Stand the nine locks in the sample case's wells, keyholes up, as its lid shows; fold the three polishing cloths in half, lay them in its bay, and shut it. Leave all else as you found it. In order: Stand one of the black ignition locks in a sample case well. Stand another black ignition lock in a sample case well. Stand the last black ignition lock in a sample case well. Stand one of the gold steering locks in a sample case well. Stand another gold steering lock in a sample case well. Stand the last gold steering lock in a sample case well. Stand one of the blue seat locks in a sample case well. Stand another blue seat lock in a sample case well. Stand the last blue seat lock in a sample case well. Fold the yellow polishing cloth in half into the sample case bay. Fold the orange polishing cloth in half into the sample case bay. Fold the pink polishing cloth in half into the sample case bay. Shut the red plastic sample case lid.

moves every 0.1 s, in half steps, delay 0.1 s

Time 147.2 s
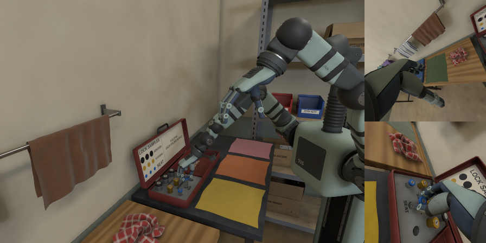C518 R501637461496600496404495474011t513526604i520549606m505549605r491537547e578541476 L535537371500600500599500515080t513510603i518411604m503411605r489410602e612527384

R502504500
R502504500
R502506500
R502506500
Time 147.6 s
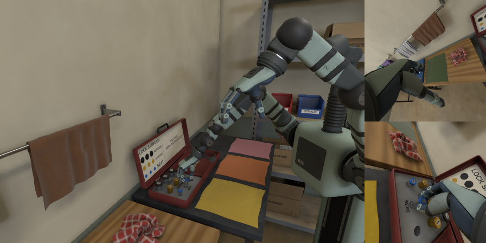C518 R501638461496600496404495474011t513526604i520549606m505549605r491537547e577542476 L535537371500600500599500515080t513510603i518411604m503411605r489410602e612527384

R502504500
hold
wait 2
R502500500
R502502500
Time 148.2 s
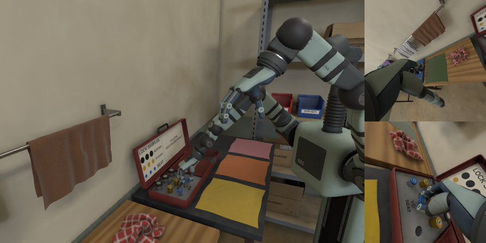C518 R501639461496600496404495474011t513526604i520549606m505549605r491537547e577543476 L535537371500600500599500515080t513510603i518411604m503411605r489410602e612527384

R502506500
R502510500
R502512500
R502510500
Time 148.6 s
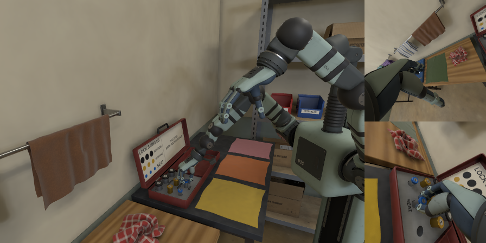C518 R501641461496600496404495474011t513526604i520549606m505549605r491537547e576544475 L535537371500600500599500515080t513510603i518411604m503411605r489410602e612527384

R502506500t500512496
R502504500
hold
hold
